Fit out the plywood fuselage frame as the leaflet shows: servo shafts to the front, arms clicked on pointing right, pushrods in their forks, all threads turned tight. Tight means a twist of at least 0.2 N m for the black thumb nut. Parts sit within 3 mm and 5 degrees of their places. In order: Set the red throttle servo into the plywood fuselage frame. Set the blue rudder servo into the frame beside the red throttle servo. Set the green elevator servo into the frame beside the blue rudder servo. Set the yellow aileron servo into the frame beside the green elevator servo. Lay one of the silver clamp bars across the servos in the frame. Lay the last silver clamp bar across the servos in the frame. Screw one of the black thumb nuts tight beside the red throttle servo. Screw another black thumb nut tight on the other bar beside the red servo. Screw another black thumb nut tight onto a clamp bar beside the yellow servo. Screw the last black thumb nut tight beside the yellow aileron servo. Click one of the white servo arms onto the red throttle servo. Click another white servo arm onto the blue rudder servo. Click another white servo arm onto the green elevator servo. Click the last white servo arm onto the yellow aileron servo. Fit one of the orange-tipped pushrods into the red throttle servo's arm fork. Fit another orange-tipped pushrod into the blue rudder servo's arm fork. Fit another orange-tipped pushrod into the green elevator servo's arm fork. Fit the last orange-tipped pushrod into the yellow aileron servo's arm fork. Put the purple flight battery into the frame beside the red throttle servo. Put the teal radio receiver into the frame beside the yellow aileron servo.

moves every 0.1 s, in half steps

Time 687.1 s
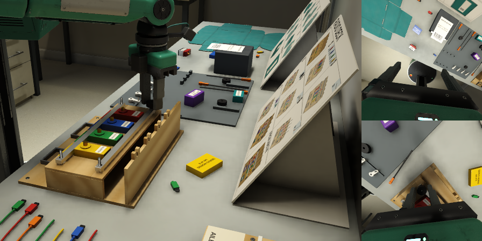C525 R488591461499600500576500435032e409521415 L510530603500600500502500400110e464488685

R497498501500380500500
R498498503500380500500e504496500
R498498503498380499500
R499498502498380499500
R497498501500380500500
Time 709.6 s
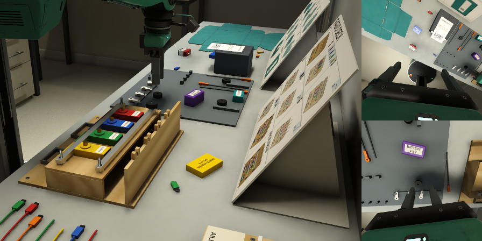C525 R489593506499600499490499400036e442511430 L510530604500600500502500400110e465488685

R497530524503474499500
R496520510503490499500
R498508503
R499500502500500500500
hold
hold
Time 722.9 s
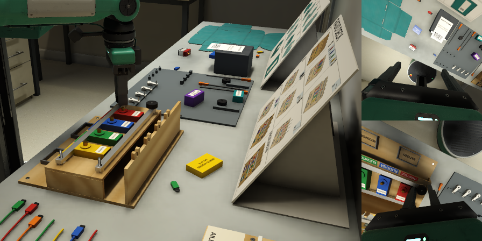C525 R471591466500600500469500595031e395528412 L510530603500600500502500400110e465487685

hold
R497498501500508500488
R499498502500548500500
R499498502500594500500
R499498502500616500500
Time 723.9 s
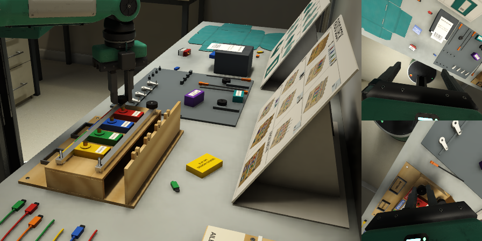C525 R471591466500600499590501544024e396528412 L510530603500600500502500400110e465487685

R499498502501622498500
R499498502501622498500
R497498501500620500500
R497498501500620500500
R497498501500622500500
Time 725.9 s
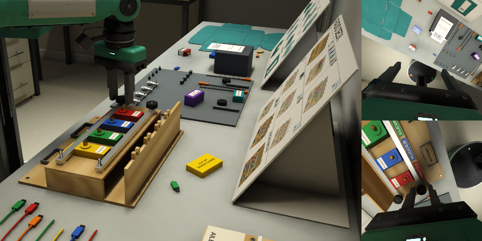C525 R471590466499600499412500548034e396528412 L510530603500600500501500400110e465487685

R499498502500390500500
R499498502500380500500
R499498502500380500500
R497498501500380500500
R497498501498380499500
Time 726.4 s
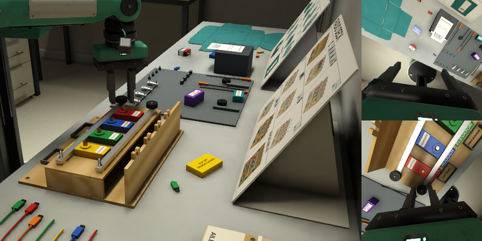C525 R471590465499600500415499448032e396528412 L510530603500600500502500400110e465487685

R499498502498380499500
R498498503500380500500
R499498502500380500500
R499498502500380500500
R499498502500378500500e503498499
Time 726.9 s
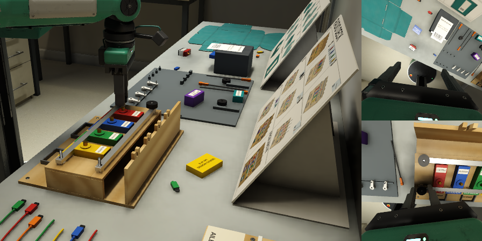C525 R471591466499600499507499400032e396529412 L510530603500600500502500400110e465487685

R496498502500380500500
R497498501500380500500
R499498502500380500500
R499496502500380500500
R498498503500378500500
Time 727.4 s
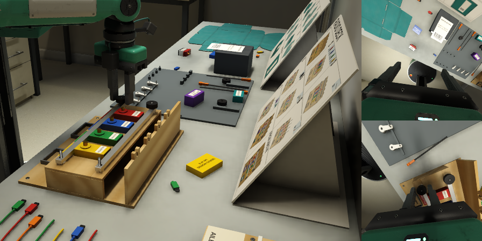C525 R471590466499600499592500460032e396528412 L510530603500600500502500400110e465487685

R496498502500378500500
R497498501500380500500
R499496502498380499500
R499498502498380499500
R499498502500380500500
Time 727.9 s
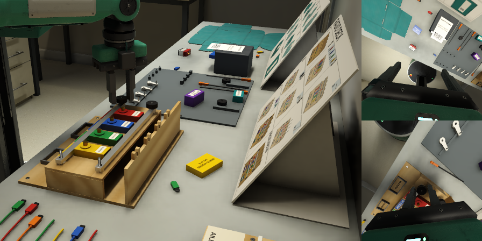C525 R471590466500600499577501564032e396528412 L510530603500600500502500400110e465487685

R497498501500380500500
R497498501500378500500
R499498502500378500500
R499498502500396500487
R499498502498476499500
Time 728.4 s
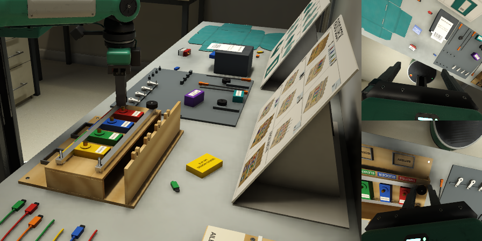C525 R471591466500600500483500599028e395528412 L510530603500600500502500400110e465487685

R497496501498564499500
R497496501500610500500
R497496501500622500500
R499496502500622500493
R499496502500622500500
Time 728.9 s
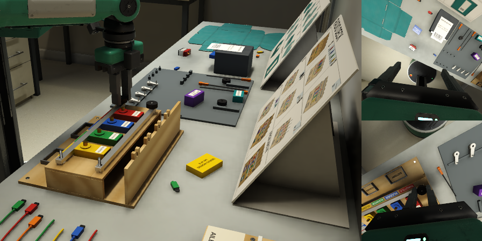C525 R471591466500600499562501578024e395528412 L510530603500600500502500400110e465487685

R499496502500622500500
R499496502500620500500
R499496502500620500500
R499496502500620500500e503502499
R499496502501620498500
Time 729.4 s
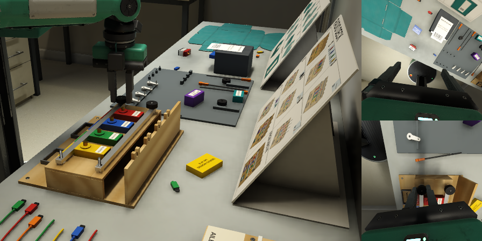C525 R471591465499600499598500480024e396528412 L510530603500600500501500400110e465487685

R499496502501620498500
R499496502500620500500
R499496502500620500500
R499496502500622500500e503504499
R499496502500622500500e504494500 Le500502496
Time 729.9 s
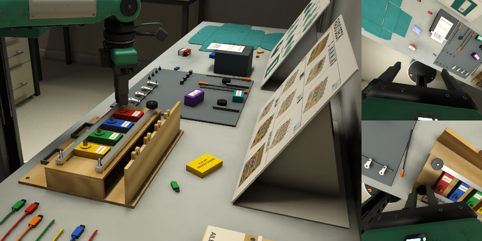C525 R471591466499600499528500404024e396529412 L510530603500600500502500400110e465487685

R499496502500620500500
R499496502500634500500
R499496502500630500500
R499496502500622500500
R499496502500622500500
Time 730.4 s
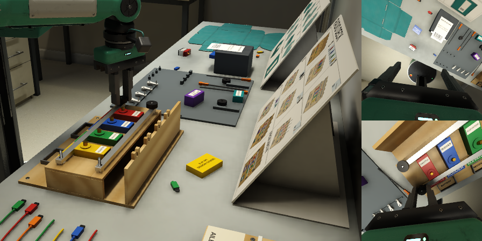C525 R471591466499600500427499431024e396528412 L510530603500600500502500400110e465487685

R497496501500620500500
R497496501500620500500
R499496502500620500500
R499496502500620500500
R499496502500612500500
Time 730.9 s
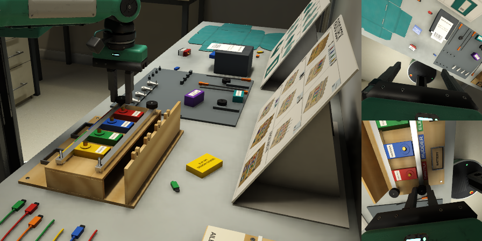C525 R471591466499600500406499533024e396528412 L510530603500600500502500400110e465487685

R497496501500572500500
R497496501500528500500
hold
hold
R499496502498452499510
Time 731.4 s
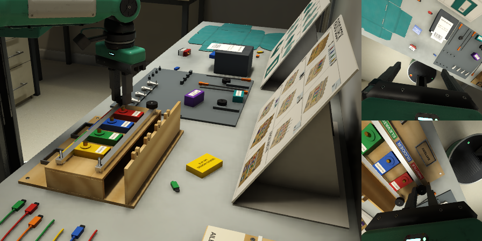C525 R471591466499600500421500561024e395528412 L510530603500600500502500400110e465487685

R499496502498402499508
R497496501500380500500
R497498501500380500500
R499498502500380500500
R498498503498378499500
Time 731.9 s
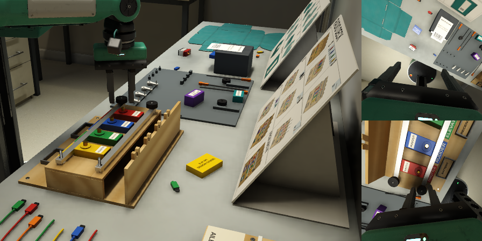C525 R471591465499600500406499467032e396528412 L510530603500600500502500400110e465487685

R498498503498380499500
R498496503500380500500
R499496502500380500500
R497498501500378500500
R497498501498380499500
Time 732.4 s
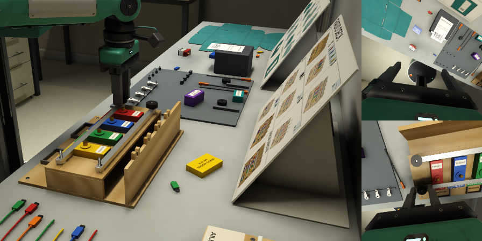C525 R471590466499600500486499401032e396528412 L510530603500600500502500400110e465487685

R499498502498380499500
R499498502500380500500
R499498502500380500500
R497498501500380500500
R496498502500380500500
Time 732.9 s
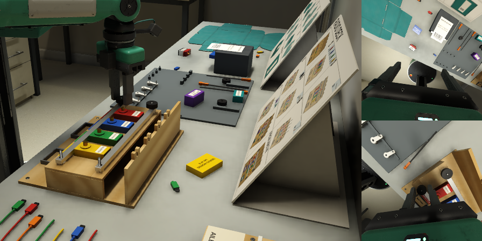C525 R471591465500600499581500442032e396528412 L510530603500600500502500400110e465487685

R498498503500380500500
R499498502498380499500
R499498502498380499500
R497496501500380500500
R497496501500380500500
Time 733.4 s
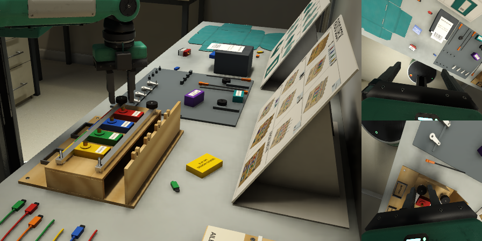C525 R471591466500600499589500545032e395528412 L510530603500600500502500400110e465487685

R499498502500380500500
R499498502498380499500
R499498502498378499500
R497498501499380502500
R497498501499396502487
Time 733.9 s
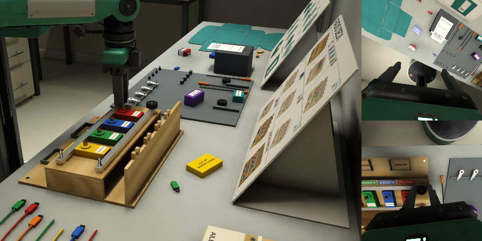C525 R471591465500600500501500600032e395528412 L510530603500600500502500400110e465487685

R499498502500476500500
R498498503500564500500
R499498502500612500500
R499498502500620500500
R499498502498622499492
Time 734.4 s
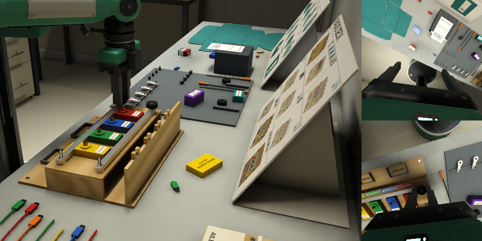C525 R471591466499600500544501590025e396528412 L510530603500600500502500400110e465487685

R499498502500620500500
R499498502500620500500
R499498502500620500500
R499498502500622500500
R499498502500622500500
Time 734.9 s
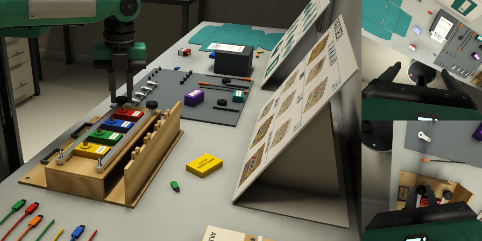C525 R471591466499600499600501502024e396529412 L510530603500600500502500400110e465487685

R499496502500620500500
R499496502500620500500
R499496502500620500500
R499496502500622500500
R499496502500622500500
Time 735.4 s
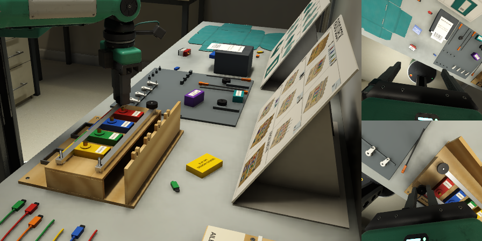C525 R471591466499600499548500412024e396529412 L510530603500600500502500400110e465487685

R499496502500620500500
R499496502500620500500
R499496502500620500500e503498499
R499496502500622500500
R497496501500622500500
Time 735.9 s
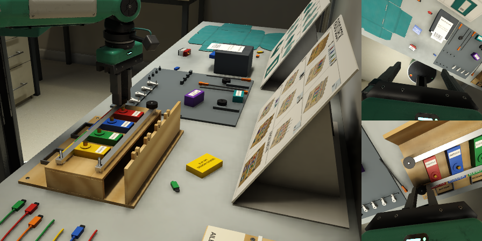C525 R471591465499600499444499417024e396528412 L510530603500600500502500400110e465486685

R497496501500620500500
R499496502500620500500
R499496502500622500500
R499496502500622500500
R499496502500622500500
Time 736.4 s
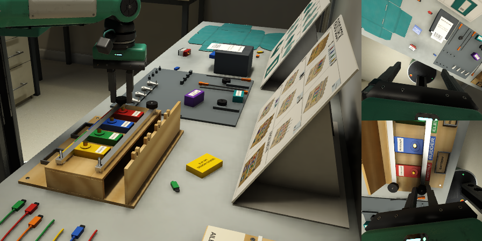C525 R471591465499600499401499511024e396528412 L510530603500600500502500400110e465487685

R499496502500604500510
R497496501500524500507
R496496502500436500500
R496498502500390500500
R499498502500378500500
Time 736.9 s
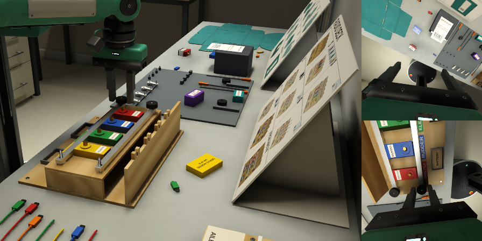C525 R471590466499600500401499511031e396528412 L510530603500600500502500400110e465487685

R499498502500378500500
R499498502498380499500
R496498502498380499500
R496498502500378500500
R499498502500380500500
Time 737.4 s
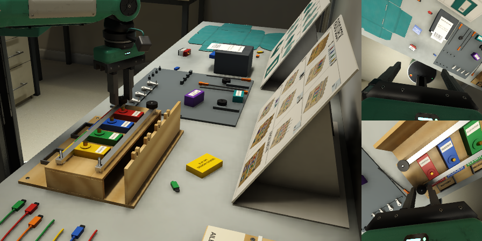C525 R471590466499600499446499416031e396528412 L510530603500600500502500400110e465487685

R499498502500380500500
R499498502500380500500
R499498502500380500500
R499498502500380500500
R497498501500380500500
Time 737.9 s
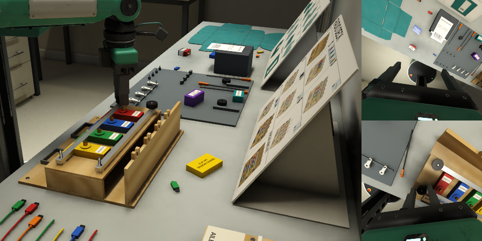C525 R471590466499600499549500413031e396529413 L510530603500600500502500400110e465487685

R497498501500380500500
R499496502500380500500
R498496503500378500500
R498498503500380500500
R497498501500380500500
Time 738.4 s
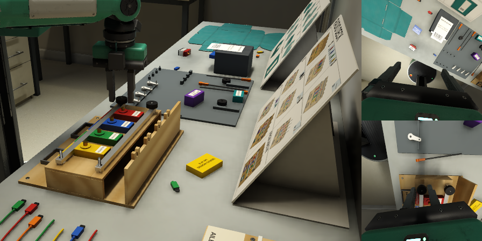C525 R471590466499600499600501503031e396529412 L510530603500600500502500400110e465487685

R497498501500380500500
R497498501500380500500
R499498502500380500500
R499498502500380500500
R499498502498378499500
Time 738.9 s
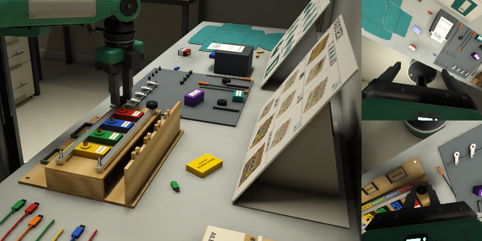C525 R471590466499600499543501590031e396528412 L510530603500600500502500400110e465487685

R497498501498380499500
R497496501500388500500
R498498503500428500500
R499498502500472500500
hold
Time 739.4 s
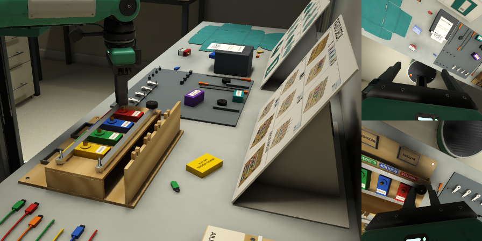C525 R471590466500600499469500595031e395528412 L510530603500600500502500400110e465487685

hold
R496498502500550500488
R496498502500598500500
R499498502500618500500
R499498502500618500500
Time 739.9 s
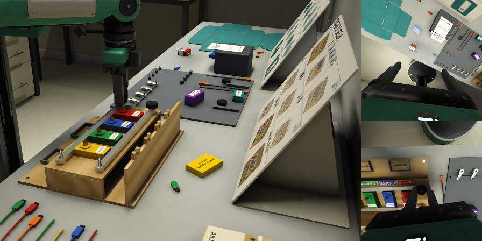C525 R471590466500600499523501597024e395528412 L510530603500600500502500400110e465487685

R499498502500620500500
R499498502500620500492
R499498502500620500500
R499498502500620500500
R499498502500620500500
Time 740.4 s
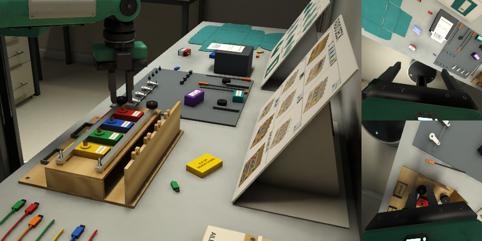C525 R471590466500600499597501525024e396529412 L510530603500600500502500400110e465487685

R497498501500620500500
R497498501500620500500
R497498501500620500500
R497498501500620500500
R497498501500622500500
